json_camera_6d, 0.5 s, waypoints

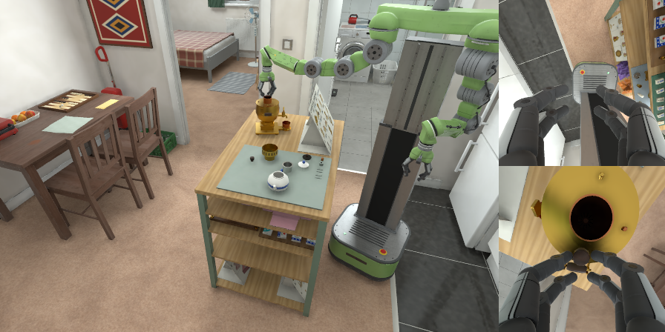R 110 -458 1858, 2 82 58, -98 14 -17, 26, tips 18 -21 147, 18 22 147, -18 16 144, -18 -15 145. L 789 41 1393, 2 81 58, -78 -35 51, 40, tips 18 28 146, 18 -28 146, -18 -28 146, -18 28 146. Base. Camera 1794, -2 -81 -58
{"right": {"position": [0.110, -0.458, 1.858], "rotation": [0.218, 0.559, -0.800, -0.976, 0.143, -0.167], "gripper": 0.026, "thumb": [0.018, -0.021, 0.147], "index": [0.018, 0.022, 0.147], "middle": [-0.018, 0.016, 0.144], "ring": [-0.018, -0.015, 0.145]}, "left": {"position": [0.789, 0.041, 1.393], "rotation": [-0.619, 0.467, -0.631, -0.785, -0.352, 0.510], "gripper": 0.040, "thumb": [0.018, 0.028, 0.146], "index": [0.018, -0.028, 0.146], "middle": [-0.018, -0.028, 0.146], "ring": [-0.018, 0.028, 0.146]}, "base": [0.000, 0.000, 0.000]}

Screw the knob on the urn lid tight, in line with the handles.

{"right": {"position": [0.101, -0.457, 1.854], "rotation": [0.703, 0.405, -0.585, -0.711, 0.418, -0.565], "gripper": 0.008, "thumb": [0.018, -0.020, 0.147], "index": [0.018, 0.016, 0.147], "middle": [-0.018, 0.016, 0.147], "ring": [-0.018, -0.015, 0.147]}, "left": {"position": [0.789, 0.041, 1.393], "rotation": [-0.619, 0.467, -0.631, -0.785, -0.351, 0.511], "gripper": 0.040, "thumb": [0.018, 0.028, 0.146], "index": [0.018, -0.027, 0.146], "middle": [-0.018, -0.027, 0.146], "ring": [-0.018, 0.027, 0.146]}, "base": [0.000, 0.000, 0.000]}
